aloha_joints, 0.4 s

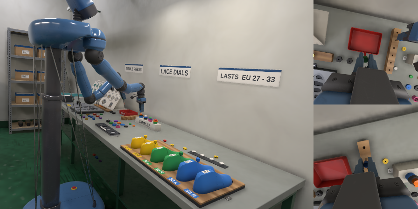R joints -29 52 41 -4 -86 30, 660 94 81, 15 0 -99, 0 -100 0, 17. L joints 4 16 121 0 -113 -4, 548 251 174, 41 3 -91, 1 -100 -3, 16. Torso joints 696. Base. Camera -380 -1532 436, 59 79 -15, 81 -58 9
[0.073, 0.273, 2.119, -0.005, -1.967, -0.072, 0.17, -0.515, 0.914, 0.723, -0.071, -1.509, 0.518, 0.18, 0.696, 0.000, 0.000, 0.000]

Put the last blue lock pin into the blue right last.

[0.073, 0.261, 2.114, -0.005, -1.949, -0.072, 0.00, -0.515, 0.914, 0.709, -0.071, -1.494, 0.519, 0.00, 0.712, 0.000, 0.000, 0.000]
